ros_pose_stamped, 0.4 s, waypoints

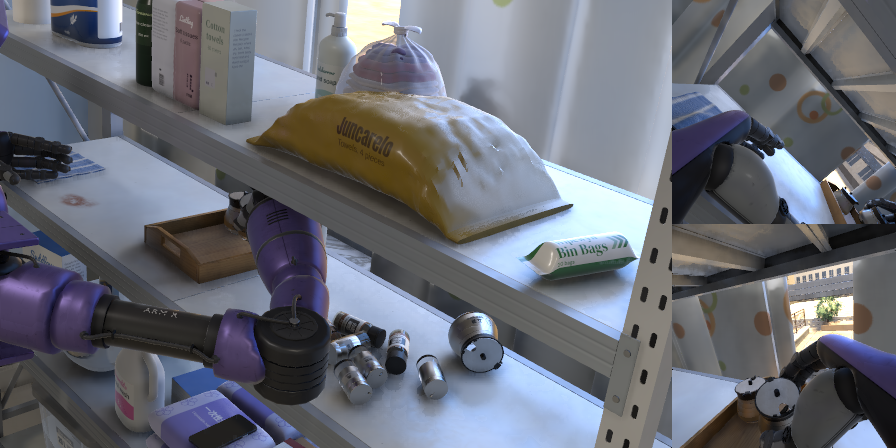R 784 -119 112, 6 74 -67, 97 11 22, 78, tips 27 27 218, 42 128 219, 11 135 220, -18 75 98, -39 73 89. L 518 452 91, 44 -89 -9, -90 -43 -5, 168, tips 26 19 216, 37 -182 218, 7 -183 219, -22 -184 213, -49 -181 180. Camera -458 -1663 948, 64 66 -39, 74 -66 9
right_pose: {position: {x: 0.7835, y: -0.1188, z: 0.1119}, orientation: {x: -0.575, y: -0.709, z: -0.338, w: 0.229}}
right_gripper: {position: 0.0785}
right_thumb: {thumb_x: 0.0267, thumb_y: 0.0267, thumb_z: 0.2177}
right_index: {index_x: 0.0418, index_y: 0.1281, index_z: 0.2193}
right_middle: {middle_x: 0.0110, middle_y: 0.1346, middle_z: 0.2196}
right_ring: {ring_x: -0.0177, ring_y: 0.0750, ring_z: 0.0979}
right_little: {little_x: -0.0386, little_y: 0.0734, little_z: 0.0889}
left_pose: {position: {x: 0.5183, y: 0.4524, z: 0.0907}, orientation: {x: 0.616, y: -0.408, z: 0.581, w: 0.341}}
left_gripper: {position: 0.1680}
left_thumb: {thumb_x: 0.0263, thumb_y: 0.0185, thumb_z: 0.2162}
left_index: {index_x: 0.0368, index_y: -0.1824, index_z: 0.2183}
left_middle: {middle_x: 0.0070, middle_y: -0.1830, middle_z: 0.2192}
left_ring: {ring_x: -0.0219, ring_y: -0.1840, ring_z: 0.2128}
left_little: {little_x: -0.0490, little_y: -0.1808, little_z: 0.1800}

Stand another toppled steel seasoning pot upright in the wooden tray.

right_pose: {position: {x: 0.7792, y: -0.1013, z: 0.0925}, orientation: {x: -0.602, y: -0.689, z: -0.305, w: 0.265}}
right_gripper: {position: 0.0638}
right_thumb: {thumb_x: 0.0279, thumb_y: 0.0522, thumb_z: 0.2144}
right_index: {index_x: 0.0404, index_y: 0.1181, index_z: 0.2180}
right_middle: {middle_x: 0.0106, middle_y: 0.1199, middle_z: 0.2163}
right_ring: {ring_x: -0.0181, ring_y: 0.0756, ring_z: 0.0972}
right_little: {little_x: -0.0377, little_y: 0.0733, little_z: 0.0889}
left_pose: {position: {x: 0.5180, y: 0.4524, z: 0.0908}, orientation: {x: 0.615, y: -0.409, z: 0.582, w: 0.342}}
left_thumb: {thumb_x: 0.0262, thumb_y: 0.0185, thumb_z: 0.2162}
left_ring: {ring_x: -0.0219, ring_y: -0.1839, ring_z: 0.2128}
